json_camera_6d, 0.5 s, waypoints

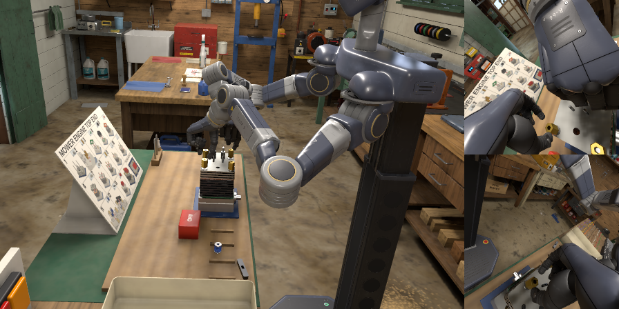R -2 -35 1304, -5 91 41, 45 39 -80, 14, tips 15 26 124, 15 67 125, 7 43 74, -10 41 66, -21 39 59. L -85 -4 1223, -5 91 41, 75 31 -59, 14, tips 15 -27 124, 15 -67 125, 6 -43 74, -10 -40 66, -21 -40 59. Base. Camera 722, 6 -91 -41
{"right": {"position": [-0.002, -0.035, 1.304], "rotation": [0.891, -0.146, 0.430, 0.451, 0.390, -0.803], "gripper": 0.014, "thumb": [0.015, 0.026, 0.124], "index": [0.015, 0.067, 0.125], "middle": [0.007, 0.043, 0.074], "ring": [-0.010, 0.041, 0.066], "little": [-0.021, 0.039, 0.059]}, "left": {"position": [-0.085, -0.004, 1.223], "rotation": [0.665, -0.273, 0.696, 0.745, 0.308, -0.591], "gripper": 0.014, "thumb": [0.015, -0.027, 0.124], "index": [0.015, -0.067, 0.125], "middle": [0.006, -0.043, 0.074], "ring": [-0.010, -0.040, 0.066], "little": [-0.021, -0.040, 0.059]}, "base": [0.000, 0.000, 0.000]}

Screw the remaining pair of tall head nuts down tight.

{"right": {"position": [-0.004, -0.018, 1.311], "rotation": [0.881, -0.149, 0.449, 0.470, 0.382, -0.795], "gripper": 0.014, "thumb": [0.015, 0.027, 0.124], "index": [0.015, 0.066, 0.125], "middle": [0.007, 0.043, 0.074], "ring": [-0.010, 0.041, 0.066], "little": [-0.021, 0.040, 0.059]}, "left": {"position": [-0.085, 0.013, 1.231], "rotation": [0.652, -0.275, 0.707, 0.756, 0.305, -0.579], "gripper": 0.013, "thumb": [0.015, -0.028, 0.124], "index": [0.015, -0.066, 0.125], "middle": [0.006, -0.043, 0.074], "ring": [-0.010, -0.040, 0.065], "little": [-0.021, -0.040, 0.059]}, "base": [0.000, 0.000, 0.000]}
